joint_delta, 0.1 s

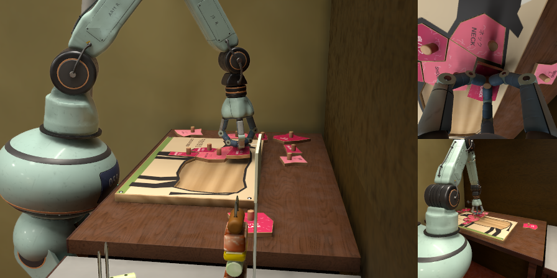R joints -17 23 119 -9 26 43, 409 123 44, 9 0 -100, 95 -31 8, 8, tips 0 -12 132, 10 6 132, -11 7 132. Torso joints 277. Base. Camera 524 -1312 424, -14 96 -24, 99 14 0

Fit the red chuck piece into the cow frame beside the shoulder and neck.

R492503498473504546492t500513490i482490484m519489483
